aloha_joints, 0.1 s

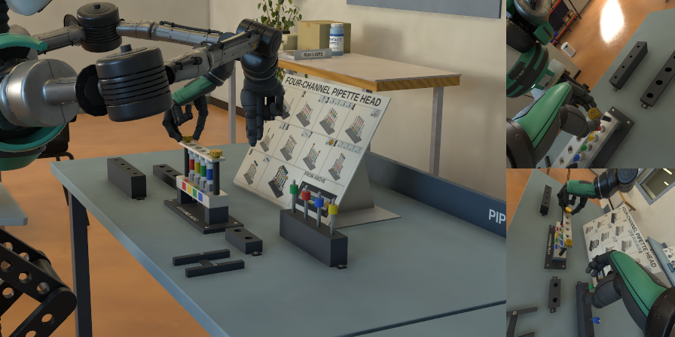R joints 124 71 -105 108 116 -62 -26, 485 -219 219, 0 1 -100, 51 86 1, 37, tips 15 20 125, 24 73 126, 6 72 125, -10 40 66, -21 39 59. L joints 113 14 -107 69 126 -115 -149, 469 82 166, 1 0 -100, 91 -41 1, 22, tips 15 -28 124, 23 -65 125, 6 -65 126, -11 -43 56, -22 -42 51. Torso joints 231. Base. Camera -206 -1621 548, 43 87 -24, 90 -44 0
[1.964, 0.248, -1.863, 1.212, 2.194, -2.013, -2.599, 0.23, 0.015, -0.028, 0.124, 0.023, -0.065, 0.125, 0.006, -0.065, 0.126, -0.011, -0.043, 0.056, -0.022, -0.042, 0.051, 2.156, 1.235, -1.837, 1.879, 2.032, -1.079, -0.458, 0.39, 0.015, 0.020, 0.125, 0.024, 0.073, 0.126, 0.006, 0.072, 0.125, -0.010, 0.040, 0.066, -0.021, 0.039, 0.059, 0.231, 0.000, 0.000, 0.000]

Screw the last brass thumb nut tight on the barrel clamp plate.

[1.960, 0.297, -1.864, 1.203, 2.295, -1.939, -2.374, 0.33, 0.015, -0.022, 0.124, 0.023, -0.071, 0.125, 0.006, -0.071, 0.126, -0.011, -0.042, 0.058, -0.022, -0.041, 0.053, 2.156, 1.233, -1.838, 1.879, 2.032, -1.078, -0.457, 0.39, 0.015, 0.020, 0.125, 0.024, 0.073, 0.126, 0.006, 0.072, 0.125, -0.010, 0.040, 0.066, -0.021, 0.039, 0.059, 0.231, 0.000, 0.000, 0.000]
